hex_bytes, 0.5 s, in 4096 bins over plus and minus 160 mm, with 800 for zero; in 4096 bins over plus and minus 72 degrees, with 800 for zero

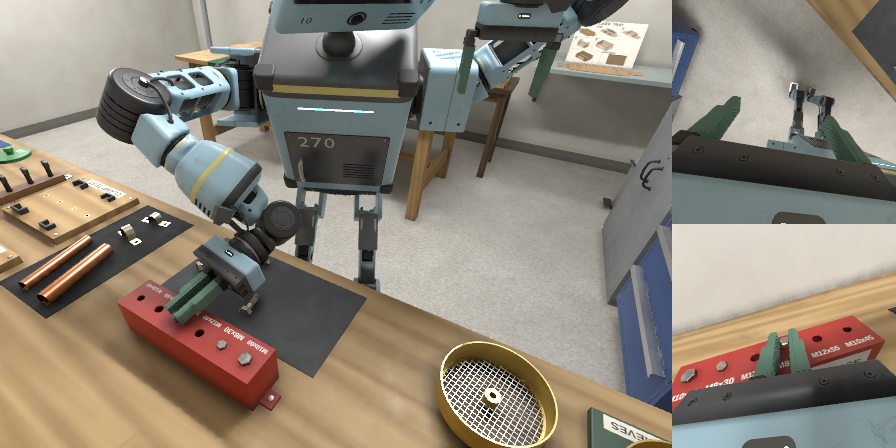R -224 417 358, -62 24 -75, -77 -3 63, 14. L 279 152 624, 0 100 0, -100 0 8, 110. Base. Camera 504, 1 58 82, 100 -2 0

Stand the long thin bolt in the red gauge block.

7BA800815800800800FEF800800800800800800000800800800
